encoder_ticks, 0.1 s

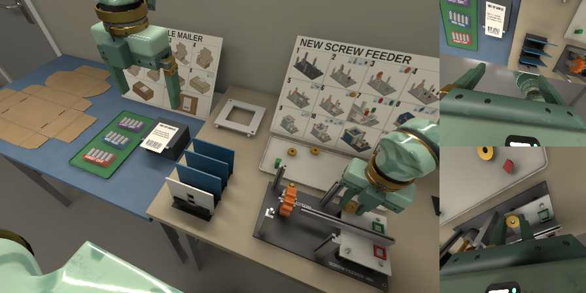R joints 103 35 -118 105 -113 77 -120, 451 -166 918, 0 0 -100, -23 -97 0, 26. L joints 130 63 -108 119 147 -115 92, 394 293 1134, 0 0 -100, 0 -100 0, 110. Torso joints 350. Base. Camera 133 31 1383, 59 26 -76, 39 -92 0
3216,2448,710,3243,764,2928,685,26,3530,2768,815,3401,3719,742,3093,110,350,0,0,2048

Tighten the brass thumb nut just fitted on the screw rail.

3190,2458,744,3245,736,2960,981,16,3530,2769,815,3401,3719,742,3093,110,350,0,0,2048
